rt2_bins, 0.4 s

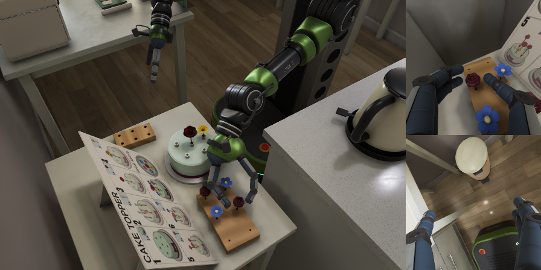R 513 -112 28, 36 13 -92, -36 -89 -27, 126, tips 0 -75 146, 12 74 147, -12 74 147. L 573 457 71, 27 84 -47, 87 -42 -25, 33, tips 0 26 145, 12 -24 147, -12 -25 147. Base. Camera 830 725 730, -34 -55 -77, -85 53 0

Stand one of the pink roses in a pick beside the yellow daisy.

0 128 128 128 128 128 128 0 128 128 128 128 128 128 128 128 128 128 128 128 128 128 128 213 128 123 128 128 134 128 128 134 128 128 128 128
